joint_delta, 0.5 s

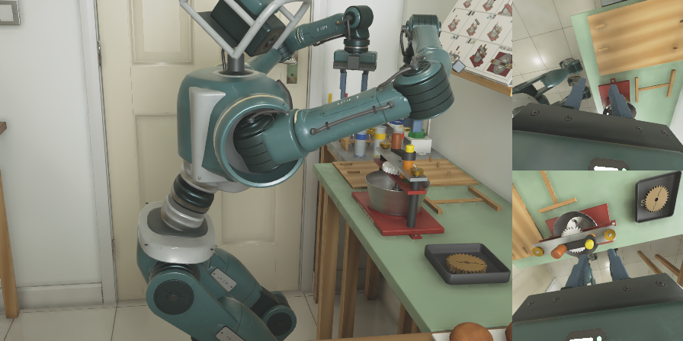R joints 116 28 -87 95 -65 102 -107, 418 -84 250, 0 1 -100, -4 -100 -1, 37. L joints 118 54 -88 108 -65 108 -58, 386 239 248, 0 0 -100, 89 -45 0, 43. Torso joints 264. Base. Camera -144 -1285 579, 16 93 -33, 99 -17 1

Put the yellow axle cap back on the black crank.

R564682483632552528461506 L500501500501499499500500 T501 B500500500
